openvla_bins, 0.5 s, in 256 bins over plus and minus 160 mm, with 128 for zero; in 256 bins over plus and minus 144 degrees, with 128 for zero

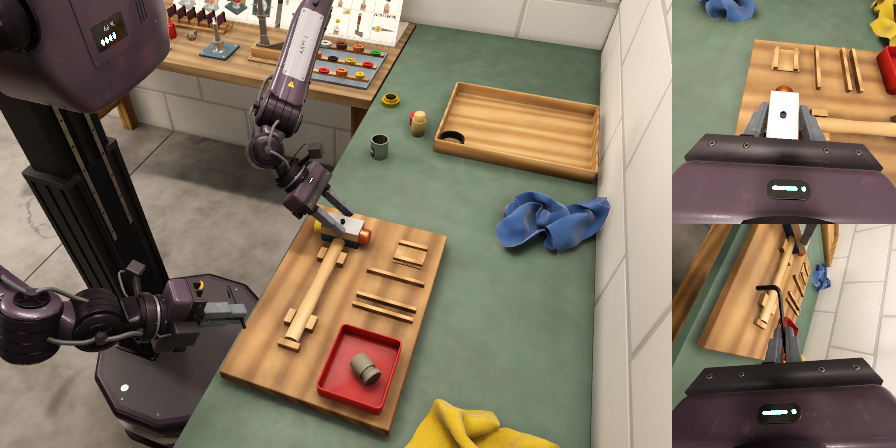R -157 142 819, 79 7 61, 44 -76 -48, 4. L 14 -7 1050, 72 63 27, -35 68 -65, 43. Base. Camera 825, -1 -70 -71

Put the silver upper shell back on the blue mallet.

128 128 128 128 128 128 1 128 130 130 128 128 128 135 128 128 128
